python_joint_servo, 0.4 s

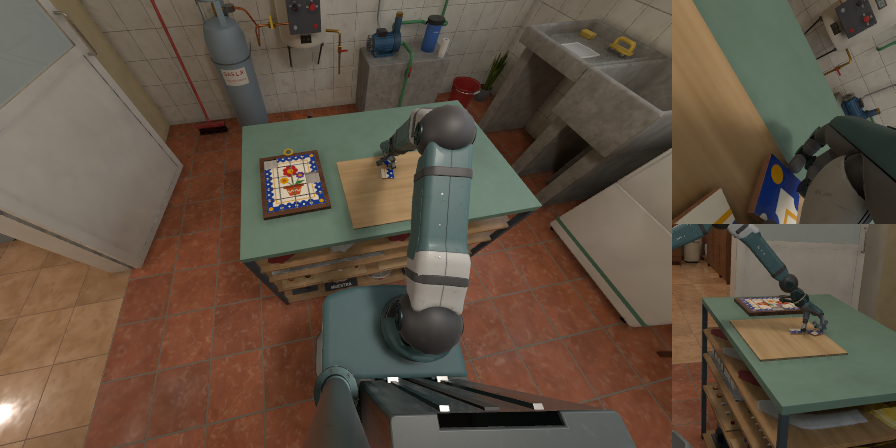R joints 6 52 86 2 -27, 733 -70 11, 8 -28 -96, 96 26 0, 33, tips 15 14 109, 15 80 110, 6 43 74. Torso joints 608. Base. Camera 7 172 723, 50 -1 -87, -2 -100 0
arm.servo_j([0.101, 0.900, 1.506, 0.034, -0.466])
arm.gripper.move(0.033)
arm.move_thumb(0.015, 0.014, 0.109)
arm.move_index(0.015, 0.080, 0.110)
arm.move_middle(0.006, 0.043, 0.074)
torso.move(0.608)
base.move(0.000, 0.000, 0.000)

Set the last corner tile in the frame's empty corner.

arm.servo_j([0.115, 0.913, 1.469, 0.103, -0.194])
arm.move_thumb(0.015, 0.014, 0.110)
arm.move_middle(0.006, 0.043, 0.075)
